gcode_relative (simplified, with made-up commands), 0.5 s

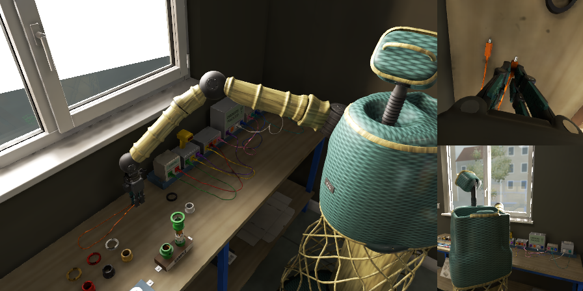R 911 -373 66, -1 -1 -100, -58 81 0, 11. Camera 780 732 1162, -18 -79 -59, -98 22 1

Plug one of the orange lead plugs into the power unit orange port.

G91 G1 X47.9 Y37.3 Z113.7 A-1.2 B2.0 C-7.4 S0.5
